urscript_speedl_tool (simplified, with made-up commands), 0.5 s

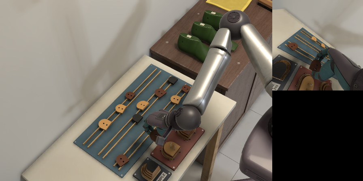R 3 1123 682, -2 100 2, -75 -3 67, 41, tips 15 18 124, 24 74 125, 6 75 125, -9 41 58, -21 40 53. Base. Camera 1211, -5 78 62, 100 6 0

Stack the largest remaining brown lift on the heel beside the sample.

speedl(in_tool([-0.014, -0.017, 0.013, 0.01, 0.00, -0.03]), a=5)
rq_move(185)
set_thumb([0.000, 0.000, 0.000])
set_index([0.000, 0.000, 0.000])
set_middle([0.000, 0.000, 0.000])
set_ring([-0.002, 0.001, -0.001])
set_little([-0.001, 0.003, -0.002])
set_base([0.000, 0.000, 0.000])
